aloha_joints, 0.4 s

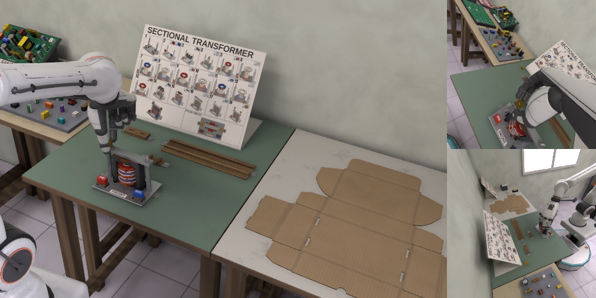R joints 11 -18 128 16 49 -64, 492 7 130, -1 -1 -100, 92 39 -1, 31, tips 21 40 177, 34 93 177, 9 93 178, -14 57 94, -30 56 84. Torso joints 357. Base. Camera -438 -604 899, 77 24 -58, 33 -94 5
[0.194, -0.321, 2.238, 0.282, 0.862, -1.118, 0.23, 0.021, 0.040, 0.177, 0.034, 0.093, 0.177, 0.009, 0.093, 0.178, -0.014, 0.057, 0.094, -0.030, 0.056, 0.084, 0.357, 0.000, 0.000, 0.000]

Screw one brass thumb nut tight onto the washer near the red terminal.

[0.292, -0.163, 2.101, 0.361, 1.210, -1.793, 0.23, 0.021, 0.040, 0.177, 0.034, 0.093, 0.177, 0.009, 0.093, 0.178, -0.014, 0.057, 0.093, -0.030, 0.056, 0.084, 0.357, 0.000, 0.000, 0.000]
